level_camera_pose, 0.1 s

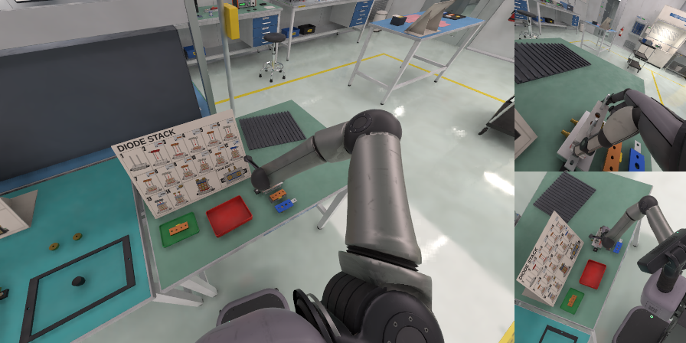R 54 588 445, -23 88 41, 87 -1 49, 55, tips 13 -7 104, 13 84 105, 6 36 55, -9 34 50. Base. Head -18 52. Camera 673, 0 79 61, 100 0 0
R514647361477588541587499549055t500500500i500500500m500500500r500500500 B500500500 E500500

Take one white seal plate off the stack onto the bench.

R513646361477588541587499549040t500516502i500485502m500500499r500501499 E500499
